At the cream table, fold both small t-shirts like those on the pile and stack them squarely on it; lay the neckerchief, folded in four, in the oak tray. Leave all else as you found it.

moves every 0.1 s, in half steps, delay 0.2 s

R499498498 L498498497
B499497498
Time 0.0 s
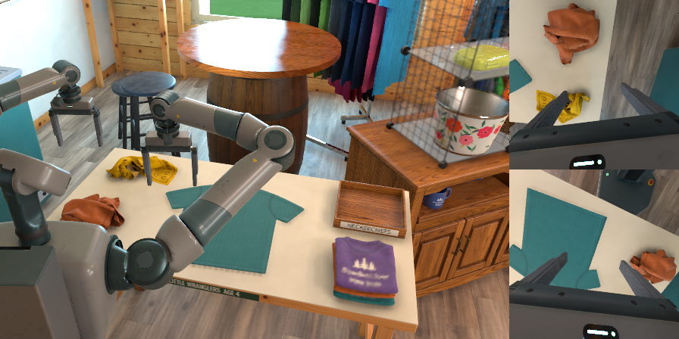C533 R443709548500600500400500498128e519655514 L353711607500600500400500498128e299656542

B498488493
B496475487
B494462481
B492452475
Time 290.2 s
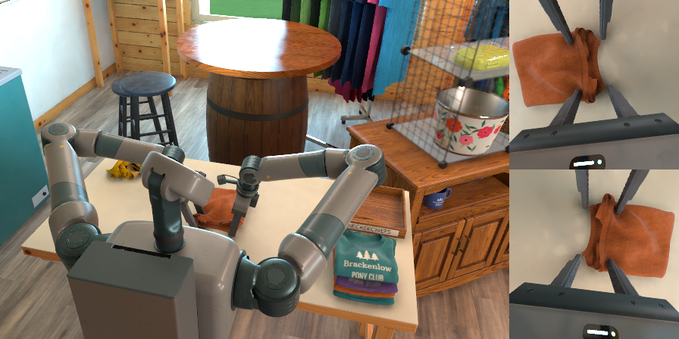C533 R491757555479596516520488597065e582669517 L459757561526596507481512403065e358679556

R502504509503500500494 L503504508504500499491
R503504510504500499500 L505504509
R501504512504500499490 L503502510504500499490
R501504512507502499490 L504502512506500498490
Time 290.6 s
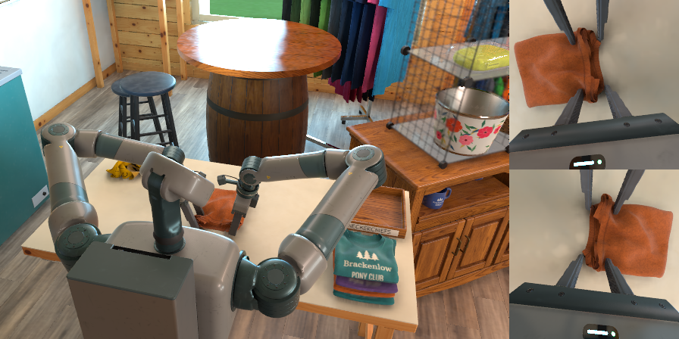C533 R491758555479596516519488597053e582670517 L459757561526596507480513403053e358679556

R503504510507502499495 L503502510506500498497
R503502513509500498500 L502502509506500498500
R503502510509500498493 L502502509508500497492
R503502513509500498500 L503502510509500498490
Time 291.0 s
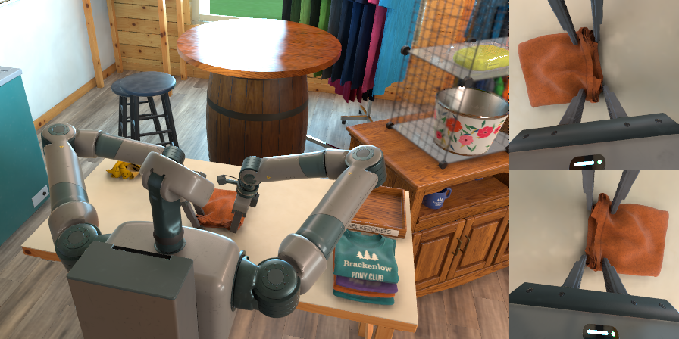C533 R491758556479596519520486597039e582670517 L460757563526596510480515403040e358679557

R502502509509500498494 L503502510509500498494
R503502513510500497500 L505502509509500498500
R502502509509500498493 L503502510510500497493
R504502512512500499500 L502502509510500497500
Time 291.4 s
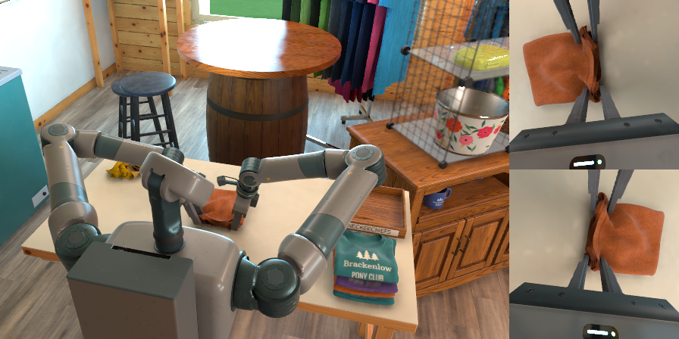C533 R491758558480595523519481596027e582669517 L460757564527595514480519404028e358680556

R502502509510500500494 L502500509509500498493
R502502509509500498500 L503502508509500498500
R502500509509500498493 L503502508509500498493
R503502510509500498500 L503502508507500499500
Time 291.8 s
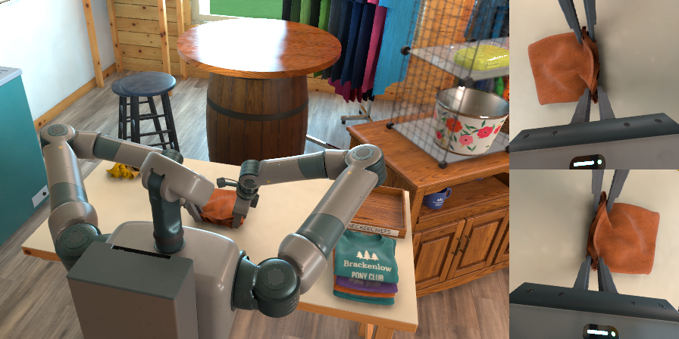C533 R492758560481594528519476595016e582669516 L460757566529594519481525405016e358680556

R502502506506500498495 L502502506504500499494
R504502505503500500495 L502502506503500500494
R502502503
R502504503500500500500
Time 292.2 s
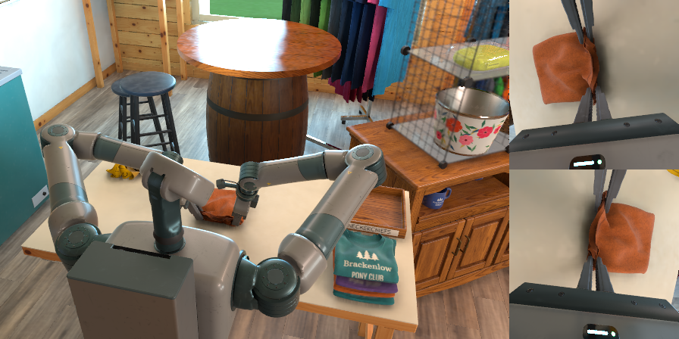C533 R492757561482593532519471594007e581669517 L461757567530593523481529406009e358680556

hold
hold
hold
R502496499497500500500 L500496500498500501500
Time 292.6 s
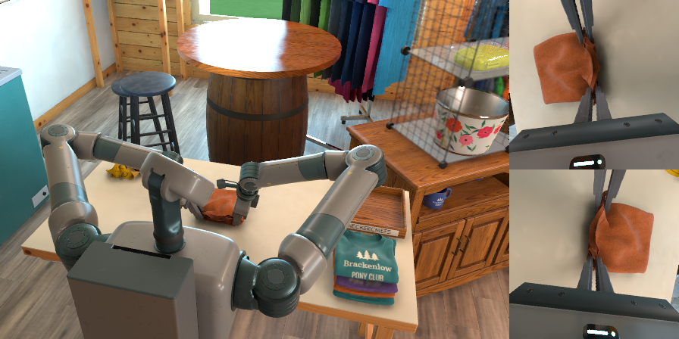C533 R492757562482593533519471594007e582669516 L461757568530593524481530407008e358680556

R502486499494500499500 L498488501496500501500
R503472500493502501500 L500474503491500502500
R504460502490502500500 L498462504490498503500
R504450505488500501500 L501450507488498504500
R505444509487500503500 L501446512487498503500
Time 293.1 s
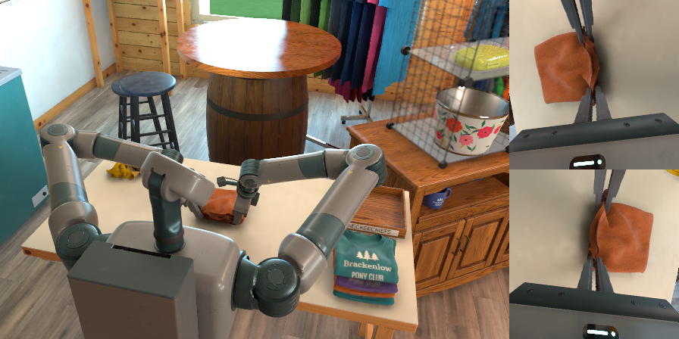C533 R492756562482594530519473594007e582668516 L461755568529593521481528406008e357679556

R505438519487500503500 L503438520487500503500
R506434528487500503500e490476497 L506436528487500503500
R506430534487500503500 L507430532487500503500
R507428532487500503500 L507428532487500503500e524468502
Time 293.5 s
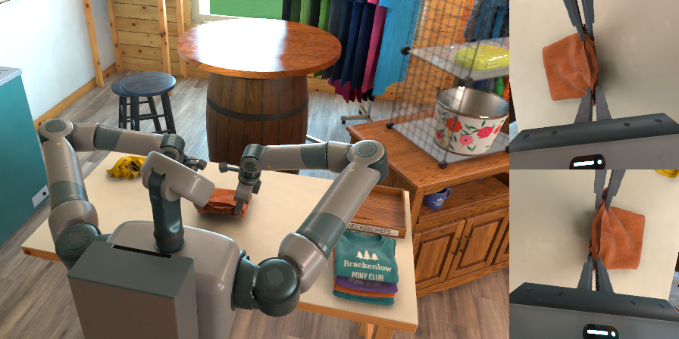C533 R493746564481595523520480596007e582664514 L461747571527595514481520404008e358675555

R506426524488500501500 L506426524488500501500e523468500
R503424513490500503500 L505422514490500503500e522466498
R501420504490500503500 L502420506490500503500e519470498
R500416503490500503500 L501418502490500503500e522470498
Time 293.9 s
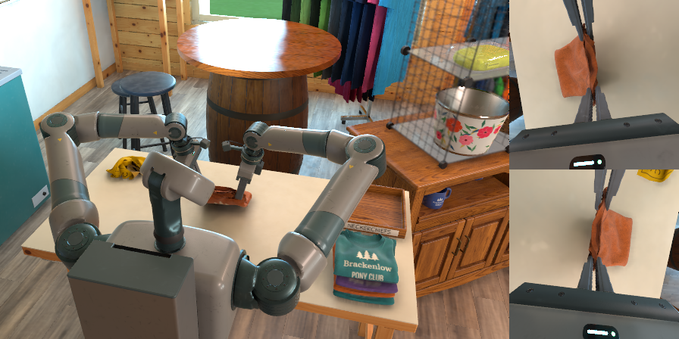C533 R494734570479597515520489597007e580660514 L462734576526596506481511403008e361669555

R500416500488500501500 L502416499490500503500e523466497
R500416500490500503500 L502414499491500502500e525466496
R499414498491500502500 L500414497491500502500e521464494
R498414491 L498414491
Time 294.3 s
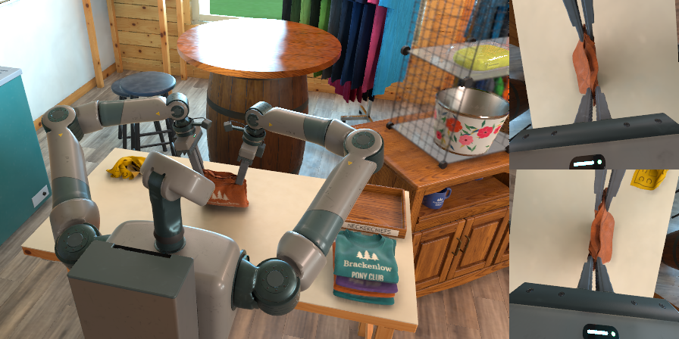C533 R494720571478597509520496598007e577655514 L462720577524597500480505402008e365663554

R494410476497500500500 L496410478
R492410461 L493408462
R490410447 L491410446
R488418439 L488418436498500501500
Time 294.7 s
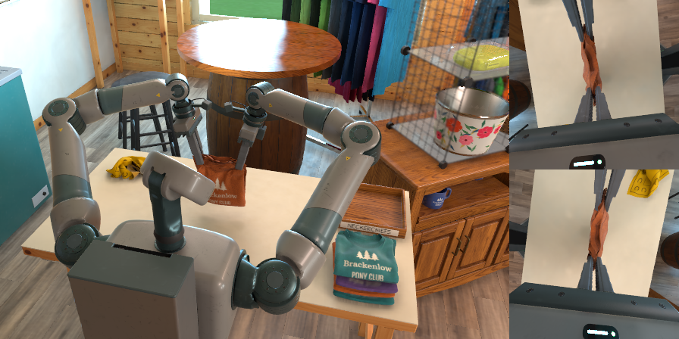C533 R494705570477597505520500598007e574649512 L462705576524597496480501402008e367656553

R487432431 L487434431e489462473
R485448428e503464468 L486446430
R484458424 L486458423
R483464417 L483464417
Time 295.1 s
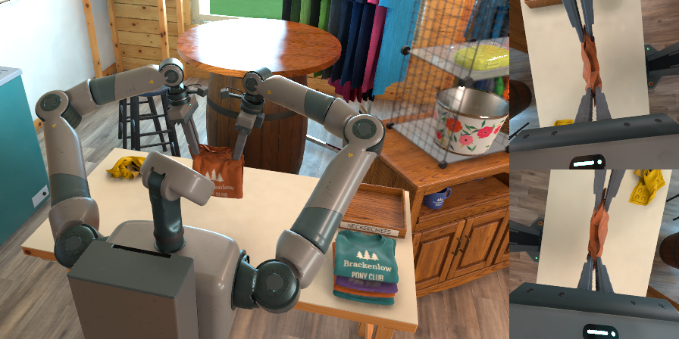C533 R492691560477597505520500598007e574642507 L460691566524597496480500402008e366649548

R483472409 L482472408
R482478405 L482478405
R482484415 L485484415
R485490431e507482477 L487490431e482486481
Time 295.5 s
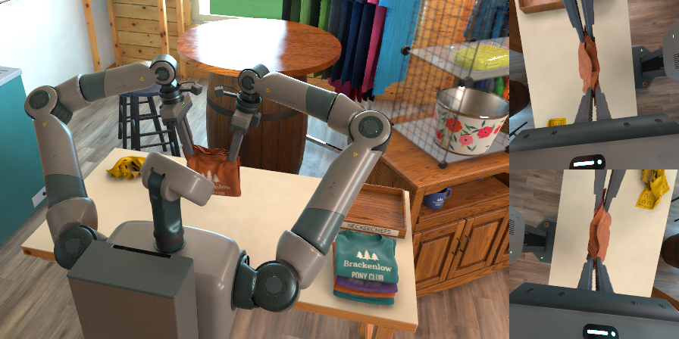C533 R489684546477597505520499598007e576636500 L457684553523597496480500402008e362644543

R493496458 L491496459
hold
hold
hold
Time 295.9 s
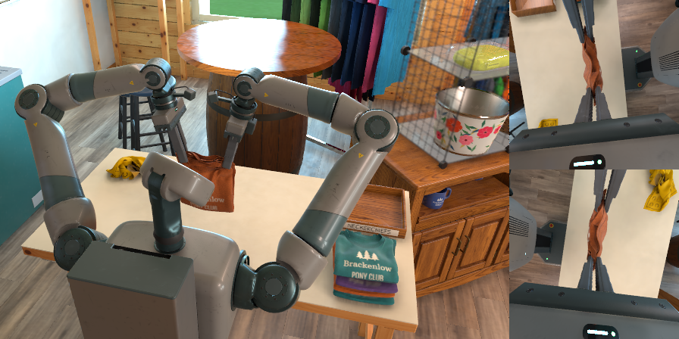C533 R486682534477597505520499598007e577632495 L455682540523597496480501402008e358641539

L500498497
hold
hold
R498498497
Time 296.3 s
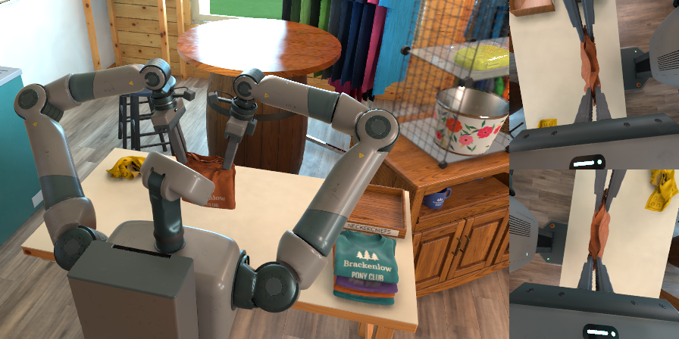C533 R486682533477597505520500598007e577632495 L455683540523597495480500402008e358641539

L502498496
hold
hold
hold
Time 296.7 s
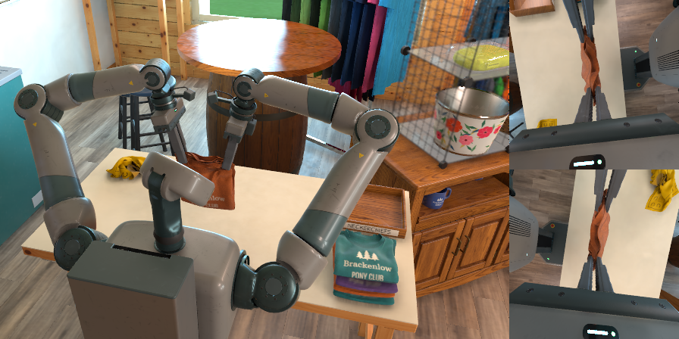C533 R486682533477597505520500598007e577632495 L455682540523597495480500402008e358641539

hold
hold
hold
hold
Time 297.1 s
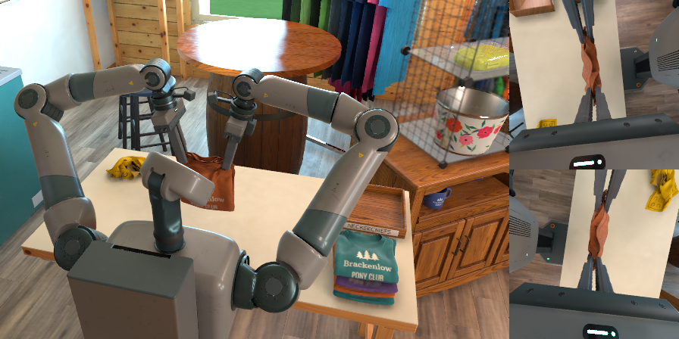C533 R486682533477597505520500598007e577632495 L455682539523597495480500402008e358641539

hold
hold
hold
hold
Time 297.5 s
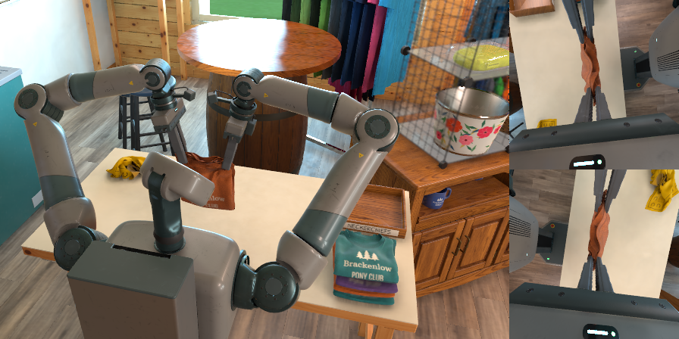C533 R486682533477597505520500598007e577632495 L455682539523597495480500402008e358641539

hold
B500498500
B498493500
B496485500
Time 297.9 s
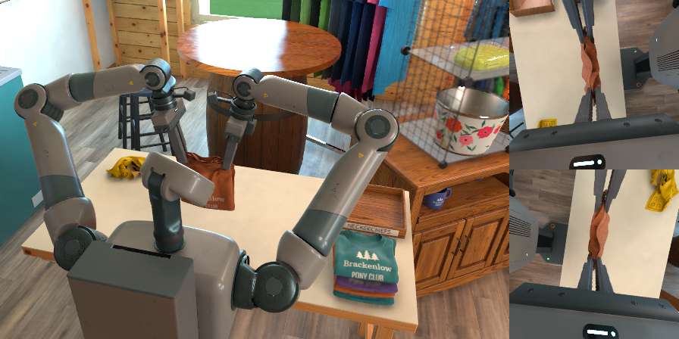C533 R486682533477597505520500598007e577632495 L455682539523597495480500402008e358641539

L504496495 B493477500
B491468500
B488460500
B487453500
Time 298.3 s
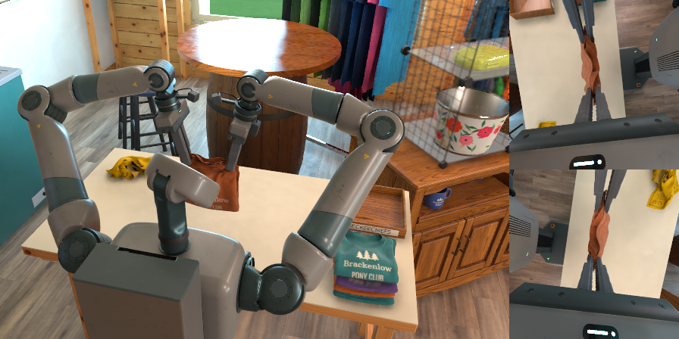C533 R490682531477597505520500598007e582632492 L459683537524597495480500402008e363640536

B485447500
B484442500
B482438500
B481434500
